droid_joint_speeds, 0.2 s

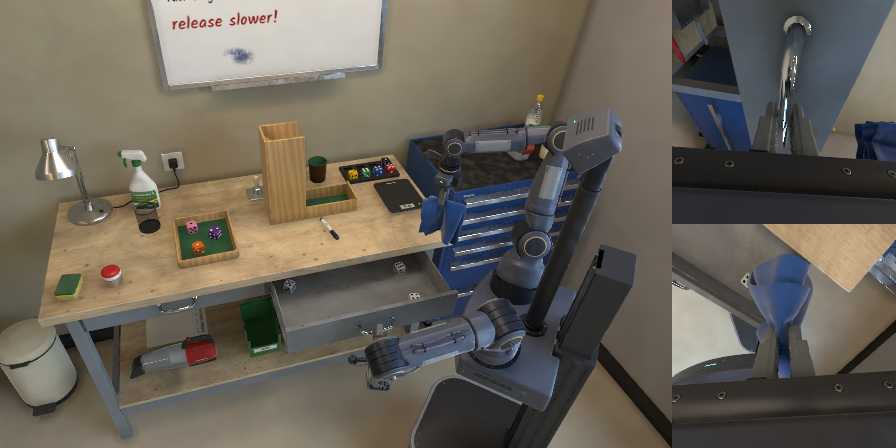R joints -20 4 -4 102 -19 81 25, 370 -199 418, 0 1 -100, -8 -100 -1, 10. L joints 47 76 9 100 67 57 -89, 424 134 50, 40 -91 -14, 8 -12 99, 12. Torso joints 567. Base. Camera 52 1204 1435, 36 -69 -63, -88 -48 3

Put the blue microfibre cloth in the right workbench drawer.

[-0.13, 0.64, 0.07, -0.21, 0.05, -0.44, 0.74, 0.95, 0.00, 0.00, 0.00, 0.01, 0.00, 0.00, -0.01, 1.00, 0.000, 0.000, 0.000, 0.00]
